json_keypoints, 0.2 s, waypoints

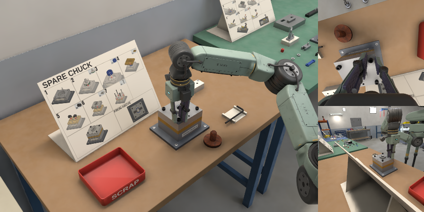R 707 99 118, 0 0 -100, 24 97 0, 21. Base. Camera 81 730 880, 59 -51 -63, -66 -75 -1
{"arm": {"points": [707.4, 98.6, 237.5, 701.9, 78.7, 117.6, 711.7, 118.5, 117.5]}, "base": [0.0, 0.0, 0.000]}

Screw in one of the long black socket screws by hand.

{"arm": {"points": [707.6, 99.0, 238.2, 712.7, 78.9, 118.2, 701.6, 118.4, 118.1]}, "base": [0.0, 0.4, 0.000]}
